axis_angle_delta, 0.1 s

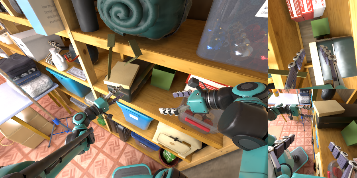R 318 -194 296, 50 55 -67, 66 -74 -11, 116. L 492 22 199, 65 -76 -1, -1 -1 -100, 56. Camera 52 -10 685, 68 -8 -73, -12 -99 0

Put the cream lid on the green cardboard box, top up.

right position: 0.0 0.0 0.0; rotation: 0.44 -0.86 0.26 0.1
left position: 0.1 -0.6 0.0; rotation: 0.18 -0.72 -0.67 1.0
